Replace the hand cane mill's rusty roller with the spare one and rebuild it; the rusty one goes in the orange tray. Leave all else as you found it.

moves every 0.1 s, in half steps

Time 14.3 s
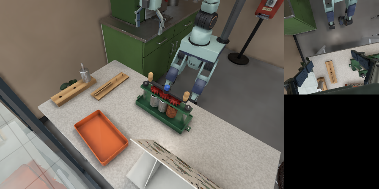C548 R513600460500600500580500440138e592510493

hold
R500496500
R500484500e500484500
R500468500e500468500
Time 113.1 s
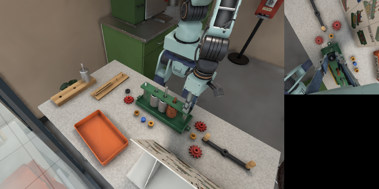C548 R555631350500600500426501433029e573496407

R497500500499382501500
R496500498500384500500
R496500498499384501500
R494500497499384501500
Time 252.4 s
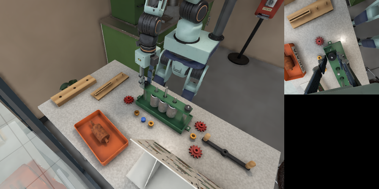C548 R509631387500600500564500576040e537490432

R500500500500384500500
R500500500500384500500
R500500500501386501500
R500500500501384501500
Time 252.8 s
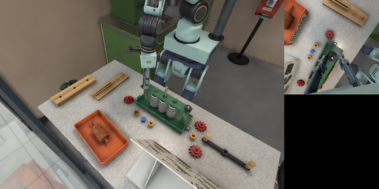C548 R509630386499600500482500598040e532491435

R500500500501384499500
R499500501501386499500
R500500500500394500500
R501502501500432500500
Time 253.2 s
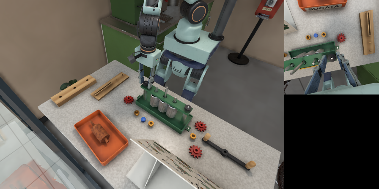C548 R509630387500600500420500560040e526492440

R500500500500476500500
hold
hold
R500500500500502500482
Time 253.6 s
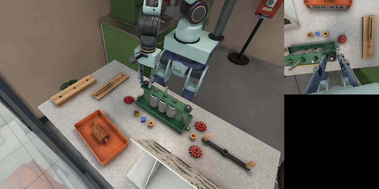C548 R509630387500600500414500552040e525493441

hold
hold
hold
hold
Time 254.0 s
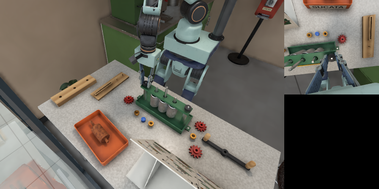C548 R509630387500600500415500552028e525493440

hold
R500500500500508500493
R500500500500548500504
R500500500500592500500
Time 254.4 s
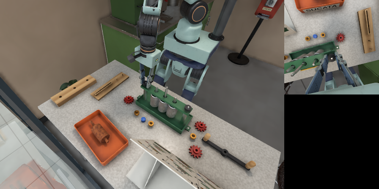C548 R509630387500600500430500572028e526492440

R501500499500612500500
R501500499497614500500
R501500499497616500500
R503500497497618500500
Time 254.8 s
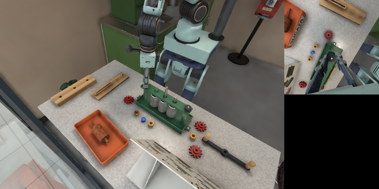C548 R508630387500600500510500599028e532491435

R502500496499616499500
R503500494499614499500
R503500494497616500500
R502500493497618500500
